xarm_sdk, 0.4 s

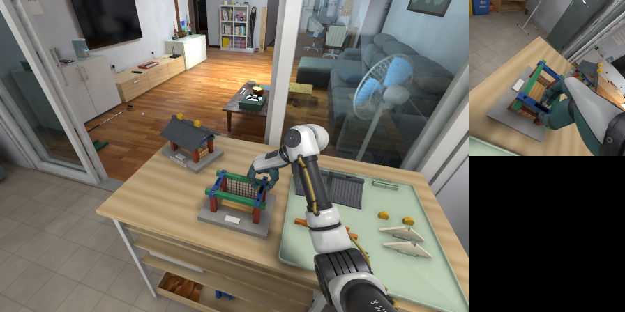R 547 -251 136, 2 3 -100, 56 83 3, 22, tips 15 28 125, 23 65 126, 6 65 125, -10 43 56, -22 41 51. Base. Camera 93 -28 630, 77 -22 -60, -27 -96 1
arm.set_servo_cartesian([547.0, -251.5, 136.3, 178.2, 0.0, 146.0])
arm.set_gripper_position(193)
arm.move_thumb(14.9, 28.0, 124.5)
arm.move_index(23.4, 64.8, 125.7)
arm.move_middle(5.9, 65.0, 125.5)
arm.move_ring(-10.0, 43.4, 56.2)
arm.move_little(-21.7, 41.5, 50.8)
base.move(0.0, 0.0, 0.0)

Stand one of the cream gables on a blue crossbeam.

arm.set_servo_cartesian([584.0, -292.9, 142.8, 179.4, 0.2, 146.0])
arm.set_gripper_position(206)
arm.move_thumb(15.0, 28.0, 124.5)
arm.move_index(23.3, 65.7, 125.7)
arm.move_middle(5.9, 64.6, 125.6)
arm.move_ring(-9.9, 40.5, 64.4)
arm.move_little(-20.9, 38.6, 57.2)
base.move(-0.1, 0.0, 0.0)
